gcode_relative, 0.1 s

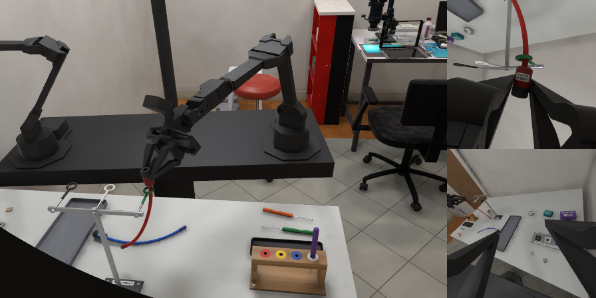R 249 -551 369, 81 40 -42, 40 -91 -10, 66. L 566 79 298, 74 -52 -43, 64 74 20, 21. Camera 1178 268 748, -84 -4 -54, -1 100 -5

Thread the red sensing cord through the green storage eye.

T2 G91 G1 X0.2 Y-0.2 Z-4.0 A0.1 B0.1 C0.0 S16.7
